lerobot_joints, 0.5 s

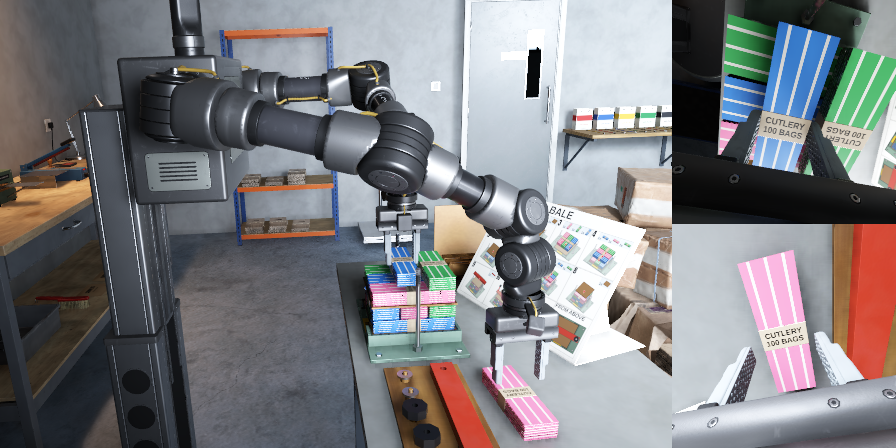R joints 81 22 -125 45 -55 20 27, 640 -359 67, 0 0 -100, -99 -10 0, 67. L joints 94 -7 -115 84 -65 6 93, 487 -24 171, 0 0 -100, 100 2 0, 50. Torso joints 911. Base. Camera 308 -1192 583, 3 96 -27, 100 -4 -3
{"right_j1.pos": 81.2, "right_j2.pos": 21.6, "right_j3.pos": -125.4, "right_j4.pos": 44.9, "right_j5.pos": -55.0, "right_j6.pos": 19.7, "right_j7.pos": 26.5, "right_grip.pos": 61, "left_j1.pos": 94.1, "left_j2.pos": -6.9, "left_j3.pos": -114.8, "left_j4.pos": 84.4, "left_j5.pos": -65.3, "left_j6.pos": 6.2, "left_j7.pos": 92.7, "left_grip.pos": 45, "t1.pos": 910.5, "forward.pos": 0.0, "left.pos": 0.0, "turn_left.pos": 0.0}

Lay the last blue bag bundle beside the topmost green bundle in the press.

{"right_j1.pos": 76.4, "right_j2.pos": 18.1, "right_j3.pos": -127.1, "right_j4.pos": 36.2, "right_j5.pos": -52.2, "right_j6.pos": 22.8, "right_j7.pos": 25.2, "right_grip.pos": 61, "left_j1.pos": 92.7, "left_j2.pos": -6.8, "left_j3.pos": -115.4, "left_j4.pos": 83.5, "left_j5.pos": -64.5, "left_j6.pos": 5.5, "left_j7.pos": 91.9, "left_grip.pos": 42, "t1.pos": 910.5, "forward.pos": 0.2, "left.pos": 0.0, "turn_left.pos": 0.0}
